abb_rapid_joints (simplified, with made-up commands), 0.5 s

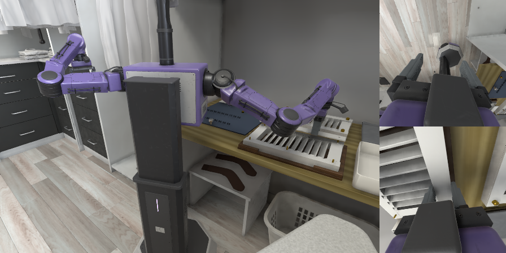R joints 135 126 66 93 -66 -132 -51, 239 -686 81, 1 1 -100, 93 -38 0, 40. L joints 89 141 121 125 -6 -153 103, 147 535 290, 0 0 -100, 77 -64 0, 94. Torso joints 807. Base. Camera -827 -352 528, 88 26 -40, 27 -96 -2
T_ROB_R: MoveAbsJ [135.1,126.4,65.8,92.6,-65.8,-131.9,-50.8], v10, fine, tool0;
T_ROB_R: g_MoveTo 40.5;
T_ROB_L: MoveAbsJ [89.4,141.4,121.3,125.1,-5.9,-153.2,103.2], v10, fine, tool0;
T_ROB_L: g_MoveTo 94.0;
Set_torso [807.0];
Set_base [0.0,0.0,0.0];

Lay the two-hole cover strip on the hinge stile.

T_ROB_R: MoveAbsJ [135.1,126.7,65.7,92.7,-66.0,-131.6,-51.1], v10, fine, tool0;
T_ROB_R: g_MoveTo 30.5;
